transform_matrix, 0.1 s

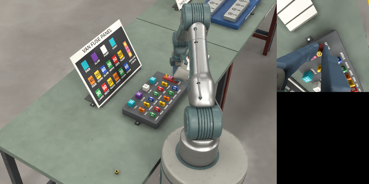R 203 -556 70, 0 -1 -100, -44 90 0, 14. Base. Camera 23 973 1346, 18 -72 -67, -97 -25 0
matrix: -0.899 -0.439 -0.003 0.203 -0.439 0.899 -0.005 -0.556 0.005 -0.003 -1.000 0.070; gripper: 0.014
base: 0.000 0.000 0.000

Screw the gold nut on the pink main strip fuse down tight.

matrix: -0.997 0.078 0.001 0.207 0.078 0.997 -0.001 -0.551 -0.002 -0.001 -1.000 0.070; gripper: 0.012
